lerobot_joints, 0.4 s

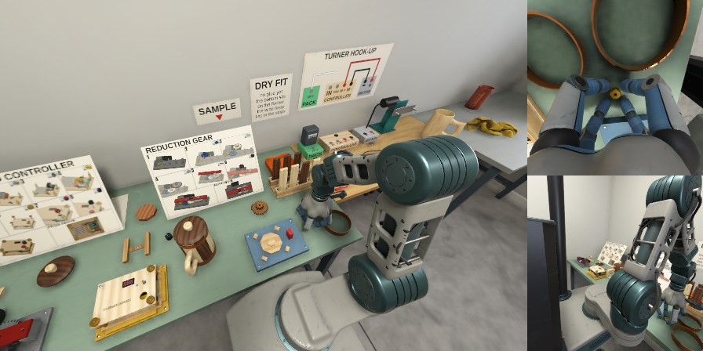R joints 94 -88 10 133 0 38 -134, 330 -194 21, -1 0 -100, -62 79 1, 32, tips 0 -26 158, 25 0 157, 0 25 158, -25 0 158. Torso joints 575. Base. Camera 16 133 699, 65 -26 -72, -37 -93 0
{"j1.pos": 93.6, "j2.pos": -87.8, "j3.pos": 10.0, "j4.pos": 132.8, "j5.pos": -0.1, "j6.pos": 37.6, "j7.pos": -133.7, "grip.pos": 20, "thumb_x.pos": 0.0, "thumb_y.pos": -25.6, "thumb_z.pos": 157.7, "index_x.pos": 24.9, "index_y.pos": 0.0, "index_z.pos": 157.3, "middle_x.pos": 0.0, "middle_y.pos": 25.3, "middle_z.pos": 157.5, "ring_x.pos": -25.1, "ring_y.pos": 0.0, "ring_z.pos": 157.6, "t1.pos": 575.0, "forward.pos": 0.0, "left.pos": 0.0, "turn_left.pos": 0.0}

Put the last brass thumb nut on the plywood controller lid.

{"j1.pos": 93.9, "j2.pos": -88.1, "j3.pos": 10.6, "j4.pos": 132.9, "j5.pos": -0.1, "j6.pos": 36.7, "j7.pos": -133.7, "grip.pos": 20, "thumb_x.pos": 0.0, "thumb_y.pos": -25.7, "thumb_z.pos": 157.5, "index_x.pos": 25.2, "index_y.pos": 0.0, "index_z.pos": 157.4, "middle_x.pos": 0.0, "middle_y.pos": 25.7, "middle_z.pos": 157.7, "ring_x.pos": -25.4, "ring_y.pos": 0.0, "ring_z.pos": 157.7, "t1.pos": 575.0, "forward.pos": 0.2, "left.pos": 0.0, "turn_left.pos": 0.0}
